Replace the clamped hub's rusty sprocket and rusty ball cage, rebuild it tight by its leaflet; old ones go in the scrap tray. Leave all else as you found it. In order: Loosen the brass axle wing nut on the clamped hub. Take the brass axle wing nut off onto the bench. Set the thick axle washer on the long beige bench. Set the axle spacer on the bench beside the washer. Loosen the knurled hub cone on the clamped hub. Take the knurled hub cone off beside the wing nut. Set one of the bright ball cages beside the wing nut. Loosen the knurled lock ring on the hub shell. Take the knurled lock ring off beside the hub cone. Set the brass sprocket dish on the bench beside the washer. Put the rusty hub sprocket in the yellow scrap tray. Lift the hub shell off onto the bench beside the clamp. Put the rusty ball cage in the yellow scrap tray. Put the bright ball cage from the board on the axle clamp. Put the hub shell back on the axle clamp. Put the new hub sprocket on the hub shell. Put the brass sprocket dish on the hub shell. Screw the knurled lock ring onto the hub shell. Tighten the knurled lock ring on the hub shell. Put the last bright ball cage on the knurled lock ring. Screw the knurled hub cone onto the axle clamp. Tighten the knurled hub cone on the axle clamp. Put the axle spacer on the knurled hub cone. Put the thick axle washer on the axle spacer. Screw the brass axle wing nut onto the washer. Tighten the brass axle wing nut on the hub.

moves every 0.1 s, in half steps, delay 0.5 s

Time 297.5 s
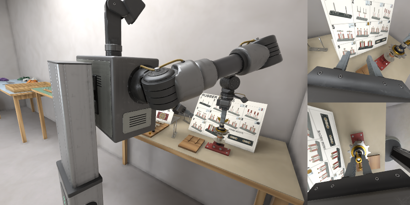C515 R601574449500600500439500421018e595486390 L567579490585549519522500403050e462583514

R500502500500614500511e498496500
R500502500502572500500
R500502500500532500500
hold
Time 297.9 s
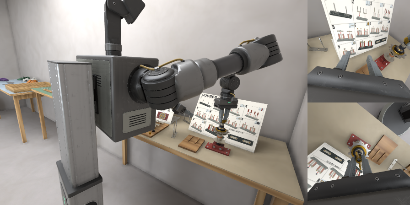C515 R601574449500600500400500491018e595486390 L567579490585549519523500403050e462582514

R500498500
R500488498
R498474498
R500466500
